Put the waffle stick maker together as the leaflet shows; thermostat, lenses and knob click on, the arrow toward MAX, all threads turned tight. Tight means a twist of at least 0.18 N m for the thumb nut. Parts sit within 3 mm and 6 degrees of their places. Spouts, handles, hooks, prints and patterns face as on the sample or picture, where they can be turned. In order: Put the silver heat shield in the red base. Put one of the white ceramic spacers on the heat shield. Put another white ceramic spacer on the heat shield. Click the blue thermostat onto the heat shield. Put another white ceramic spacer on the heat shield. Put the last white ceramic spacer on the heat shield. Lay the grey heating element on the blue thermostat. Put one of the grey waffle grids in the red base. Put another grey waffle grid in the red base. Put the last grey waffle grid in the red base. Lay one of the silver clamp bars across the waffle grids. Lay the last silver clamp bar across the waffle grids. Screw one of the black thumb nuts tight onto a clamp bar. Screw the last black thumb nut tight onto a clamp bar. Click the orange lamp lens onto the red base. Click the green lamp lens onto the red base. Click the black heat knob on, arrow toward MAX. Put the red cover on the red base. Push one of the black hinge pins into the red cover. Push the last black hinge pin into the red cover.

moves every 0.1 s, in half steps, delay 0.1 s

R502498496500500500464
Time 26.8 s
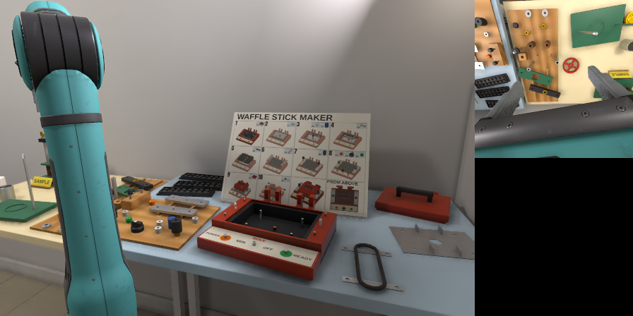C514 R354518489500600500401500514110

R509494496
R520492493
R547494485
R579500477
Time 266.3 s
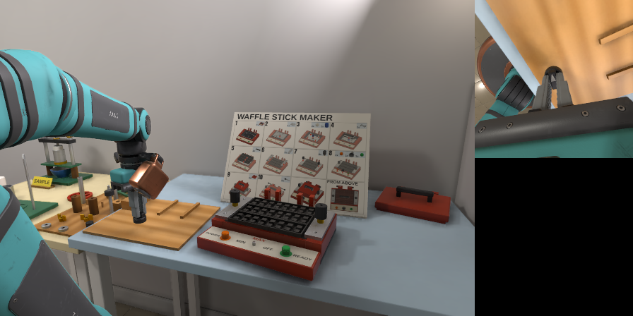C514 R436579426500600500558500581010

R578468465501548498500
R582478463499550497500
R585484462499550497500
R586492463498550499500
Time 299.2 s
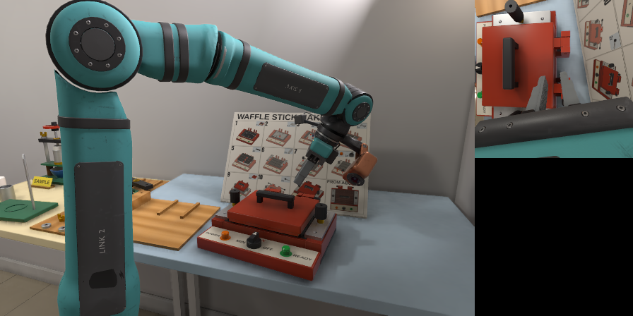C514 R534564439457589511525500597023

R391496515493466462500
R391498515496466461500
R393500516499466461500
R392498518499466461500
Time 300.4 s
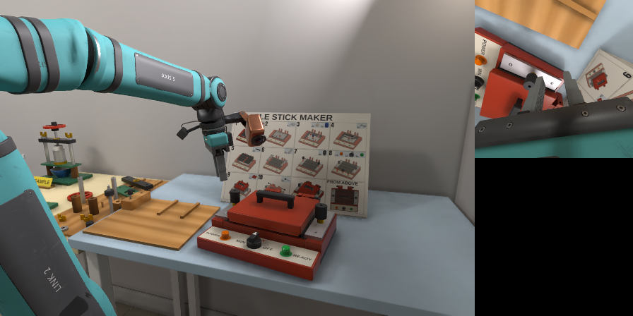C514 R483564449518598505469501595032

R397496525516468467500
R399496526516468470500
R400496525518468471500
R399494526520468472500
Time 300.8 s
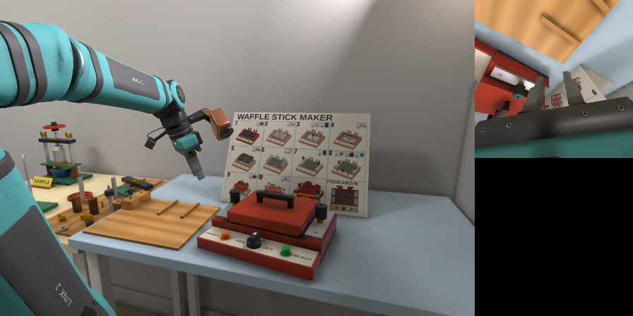C514 R466564453534592518452501588032

R399494526520468472500
R395494529523468471500
R392494530523468471500
R390496531524466472500
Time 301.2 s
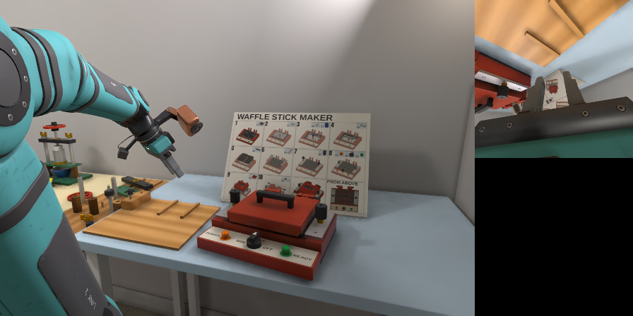C514 R450563458544583535438501578032

R387496531526466473500
R385500530527466476500
R384504532529466477500
R384514532530464478500
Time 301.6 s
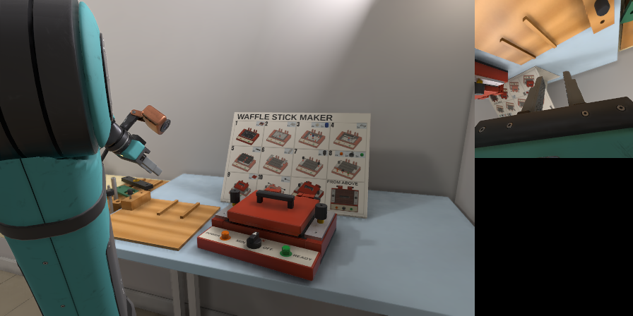C514 R432563463547569554424501565032

R392526530532466479500
R406542526531466481500
R429550520527472485500
R457548513519478490500
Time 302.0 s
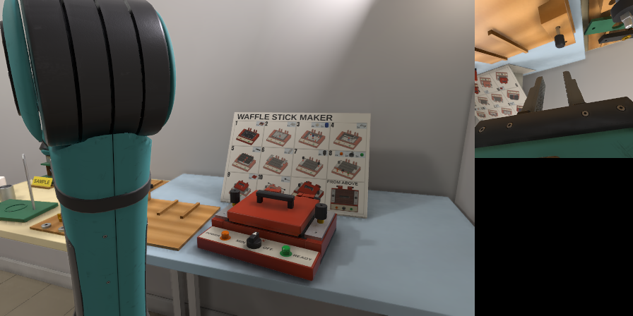C514 R417568467543553573414500551032

R478538506
R491522500505494498500
R498508499
hold
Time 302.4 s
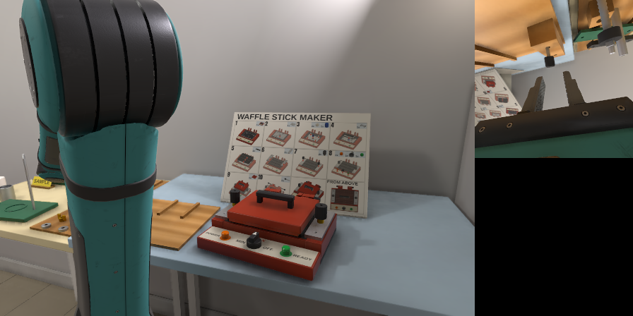C514 R414573468540549578411500546032

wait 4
R503500499
hold
hold
hold
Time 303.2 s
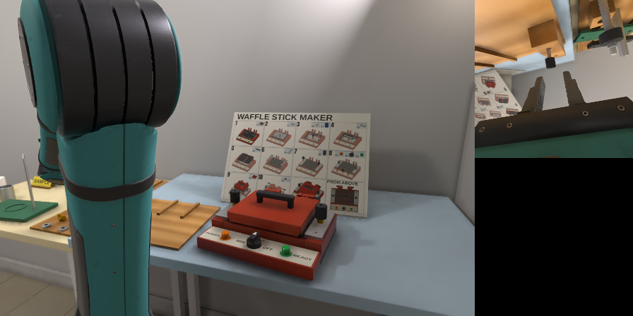C514 R414573468540549578411500546032

hold
R499508497
R499520497
R498530499
R498534499
R498524499
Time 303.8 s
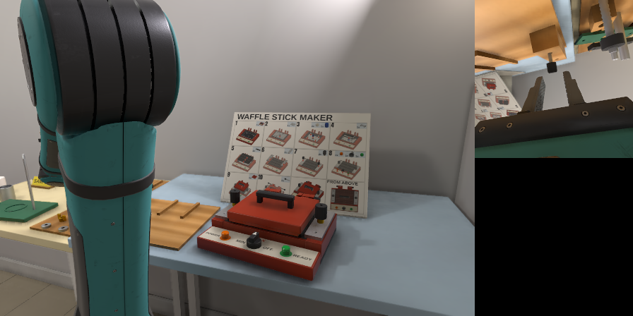C514 R414576468540549578411500546032

hold
R501504498
hold
R501498498500500500468
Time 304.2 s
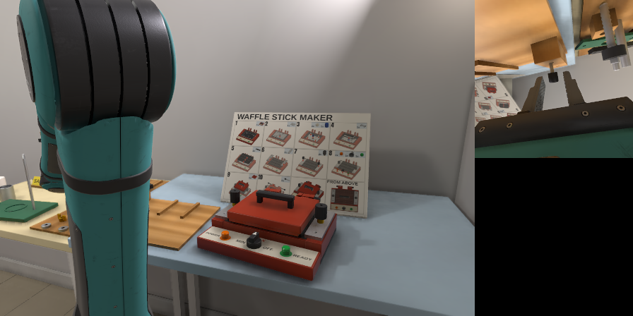C514 R414579468540549578411500546032

hold
hold
hold
hold
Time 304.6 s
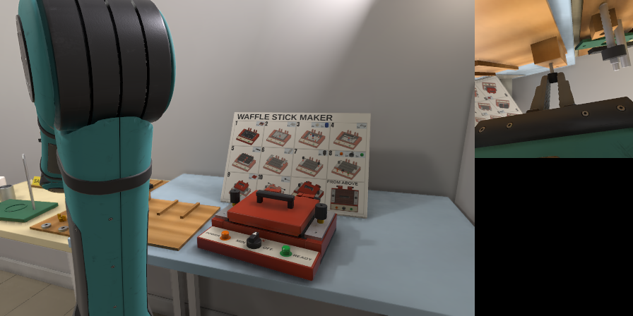C514 R414579468540549578411499546014

hold
R501486498
R501470498
R505452498497498501500
R513444498492494502500
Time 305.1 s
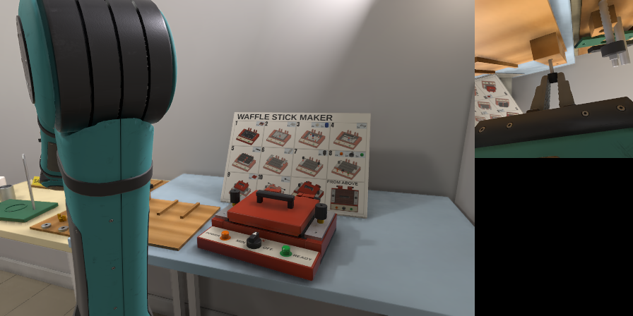C514 R414576468540549578411500546014

R531454497484486505500
R551470494474480506500
R567488494468474505500
R568494492464472508500
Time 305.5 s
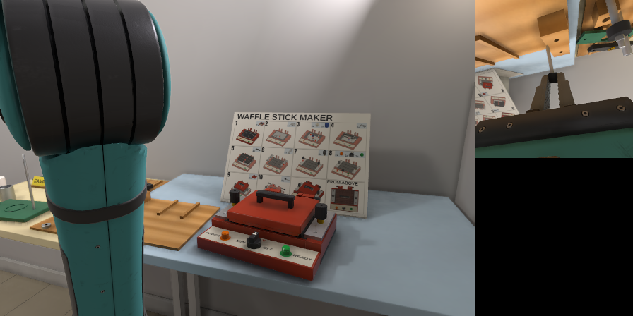C514 R421571468531560574407502537014

R570498493465472506500
R570500493463470505500
R572500494462470502500
R575502493462468499500
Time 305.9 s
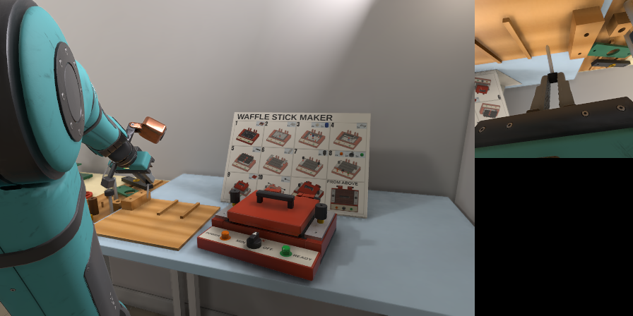C514 R432571467517575564402505521014

R576502491461468497500
R577506492462466495500
R577506492461466492500
R580506492460466489500
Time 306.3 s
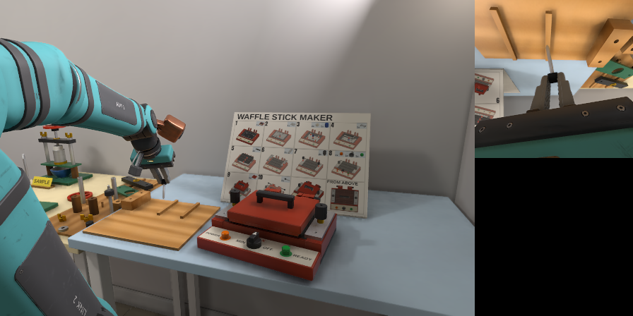C514 R445572466509587548400509502014

R581504490461468488500
R581504490462468486500
R581504490463468484500
R583502491462466482500
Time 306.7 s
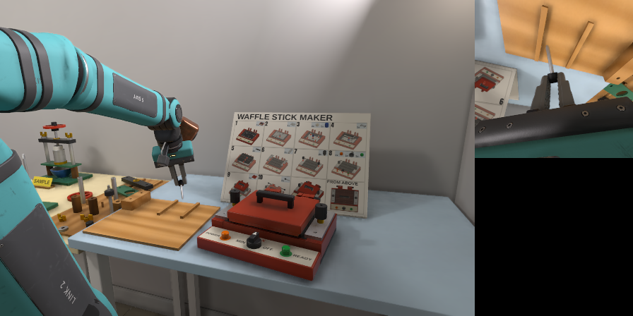C514 R457573465508595531403514481014

R583502491463466480500
R583502491466466479500
R583502491467466477500
R584500492468466475500
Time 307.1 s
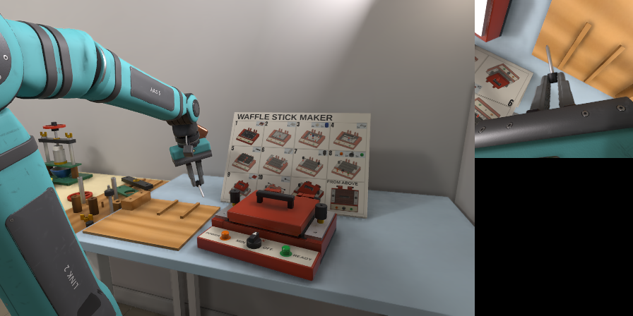C514 R471574463514598514410519460014

R584500492469466474500
R584502492472466473500
R584500493472466471500
R584502493475464470500
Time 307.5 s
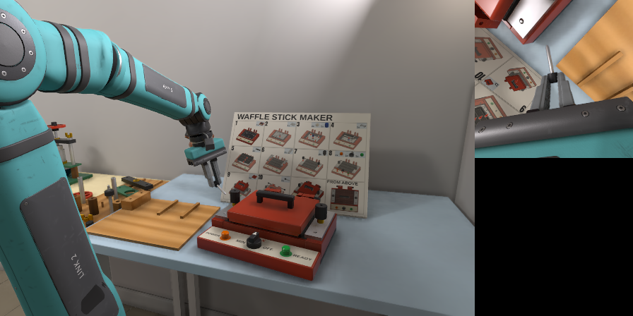C514 R484574462526596502423522441014

R583502495476464469500
R583504495476464469500
R579508498478466470500
R572512498482468470500
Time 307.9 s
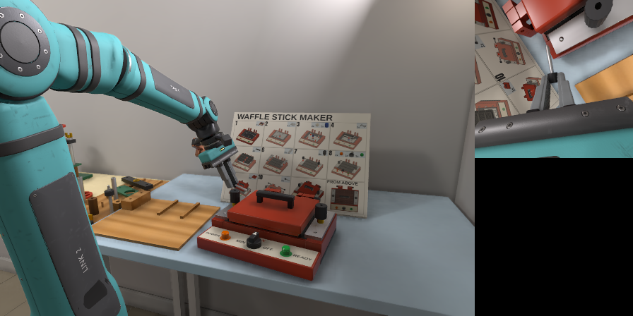C514 R497575462542591496440525424014

R556516499487474474500
R535518499492482482500
R517514498494490490500
hold
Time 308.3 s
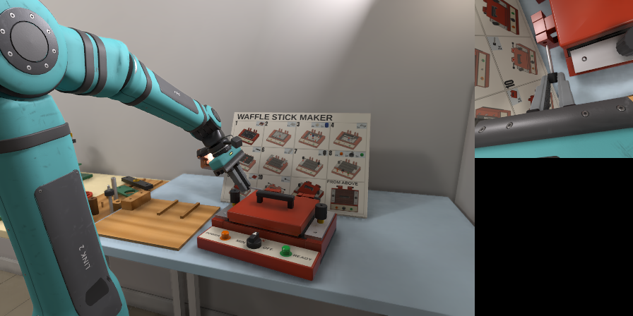C514 R505578462553585496453526416014

R501502498
hold
hold
R501498498502498501500
R504498497503496504500
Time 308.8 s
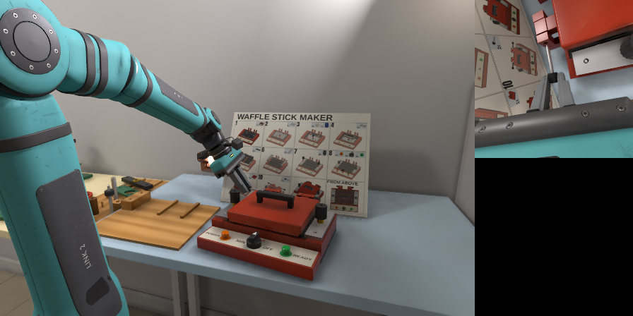C514 R505579462553585496454525415014

R506498497504494505500
R508498493504496505500
R511498492
R511498492
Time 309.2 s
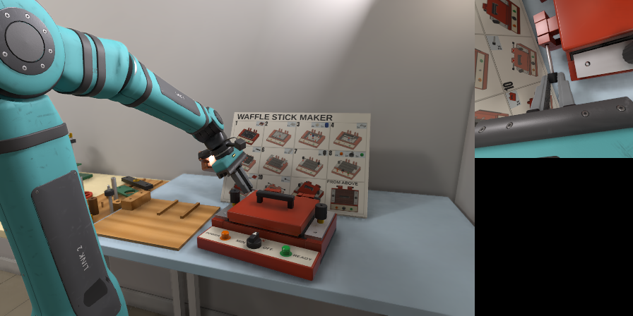C514 R506579461551586499455526415014

R512498491
R512498491
R515498490
R515498490
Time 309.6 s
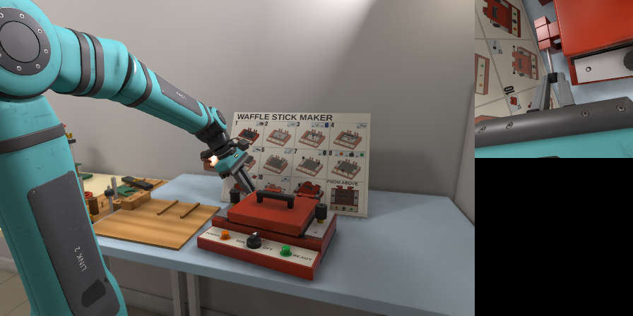C514 R508579460551586500455526415014

R515498490
R515498490
R515498490
R515498490
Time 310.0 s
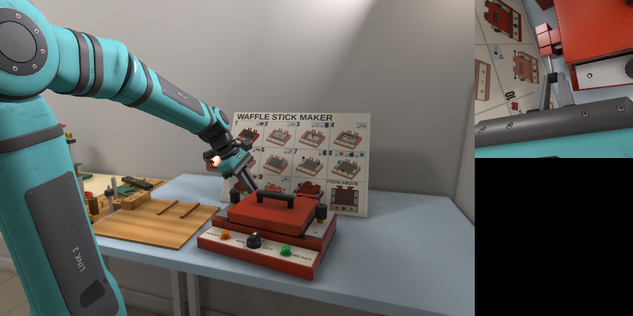C514 R510579459551586500455526415014

R515498490
R515498490
R515498490
R515498490
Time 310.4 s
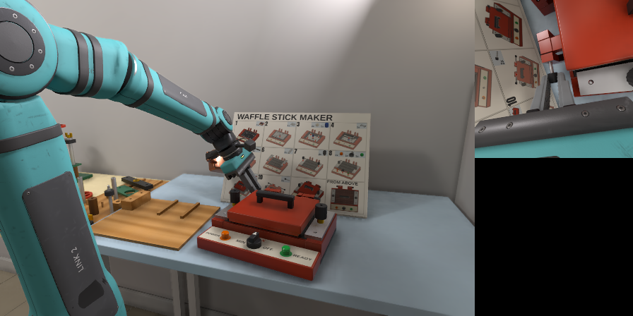C514 R513579458551586500455526415014

R515498490
R515498490
R515498490
R515498490
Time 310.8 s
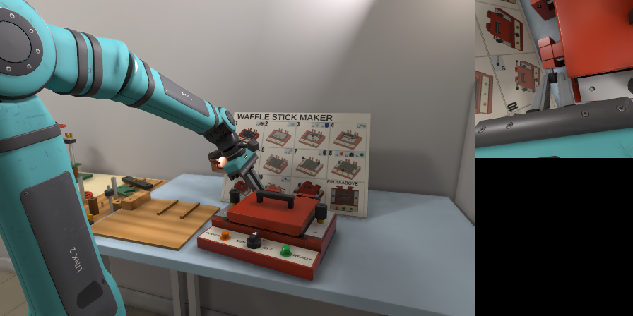C514 R515579457551586499455526415014

R512498491
hold
hold
hold
R502496496500500500510
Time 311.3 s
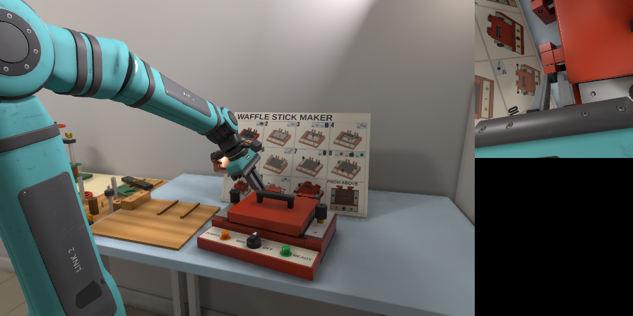C514 R516579456551586500455526415014

R499496497500500500506
R498498499
hold
hold
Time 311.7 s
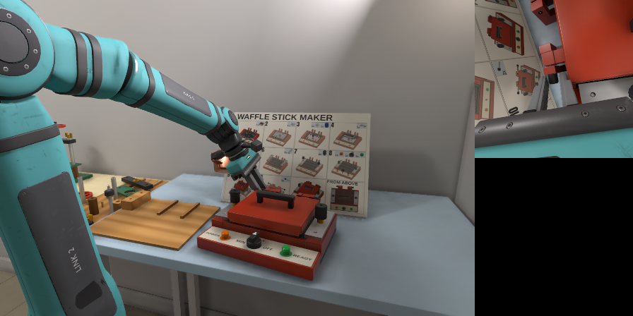C514 R516579456551586500455526415020

hold
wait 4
R496498498
hold
hold
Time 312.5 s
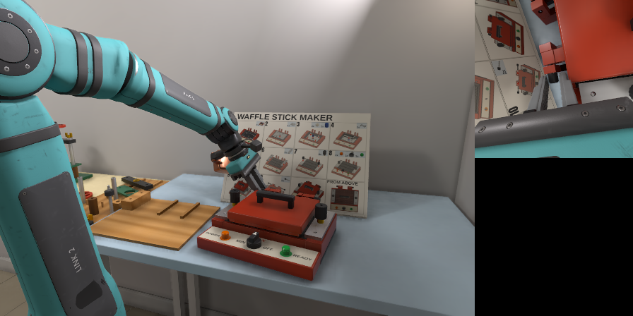C514 R516579456551586499455526415020

hold
hold
R496484498
R492468498
R482444492499502506500
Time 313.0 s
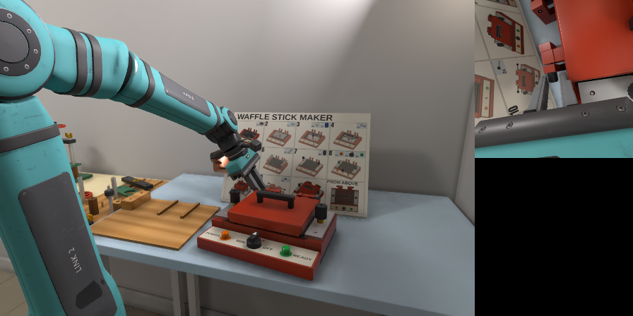C514 R515577456551586499455526415020

R470424484501504514500
R457406467502506526500
R446392452504508539500
R438382438503508548500
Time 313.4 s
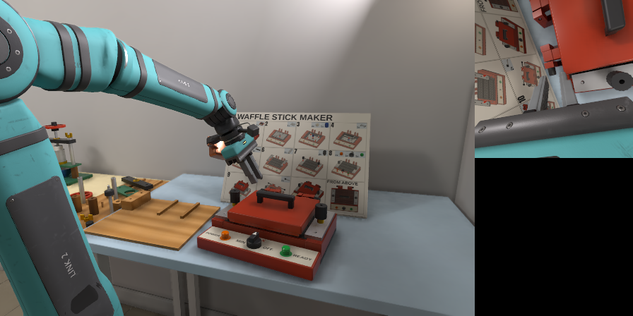C514 R510564452541591499450521416020

R436380433502506551540
R436386433503504549540
R442402439501504544540
R456434451502502533528
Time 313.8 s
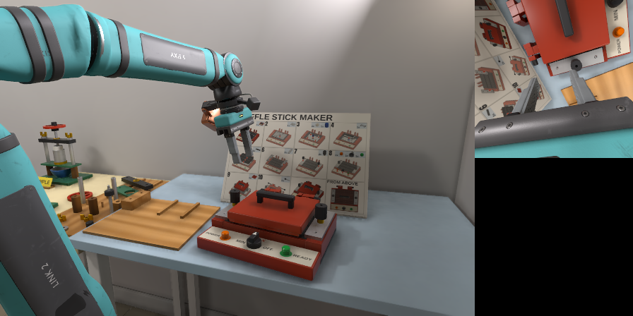C514 R500546442515599500444509418071

R471466466499502522500
R486490481
hold
hold
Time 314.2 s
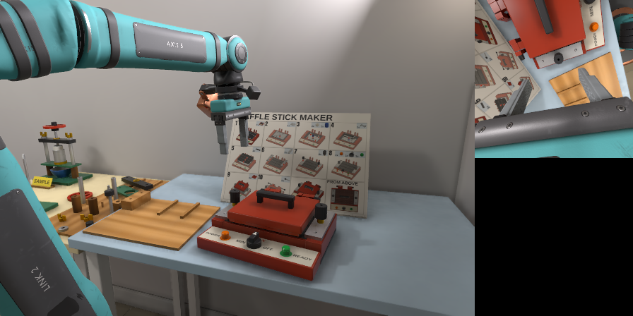C514 R496542438506600500442503418080

hold
R499498497
hold
hold
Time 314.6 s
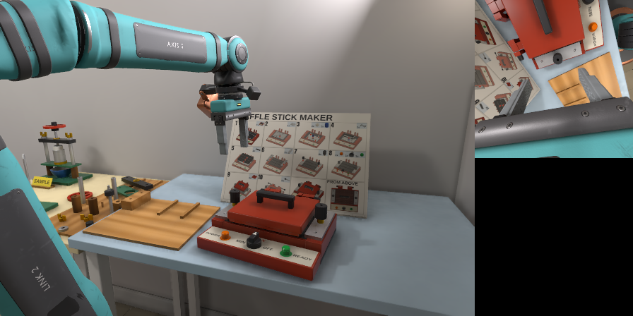C514 R496542438506600499442503418080

R500498496
hold
hold
hold
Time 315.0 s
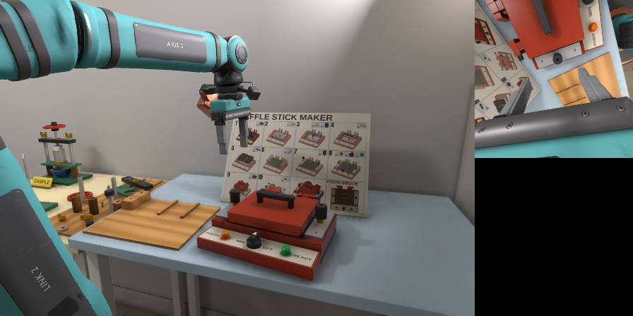C514 R496542438506600499442503418080

done
